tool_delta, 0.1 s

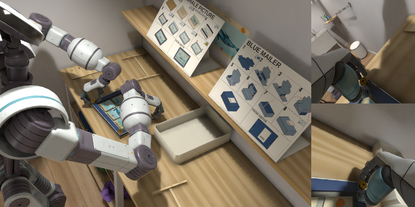R 43 1289 1286, 1 100 -1, 97 0 22, 31, tips 22 32 153, 34 84 155, 9 84 154. L -291 1288 1389, 0 100 0, 99 0 11, 31, tips 21 -32 153, 33 -84 154, 9 -84 155. Base. Camera 1342, 4 68 73, 100 -5 0

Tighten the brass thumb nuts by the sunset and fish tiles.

R499501498500501452501t500500500i500501500m500500500 L502499498501499449499t501500500i500500500m500500500 B500500500
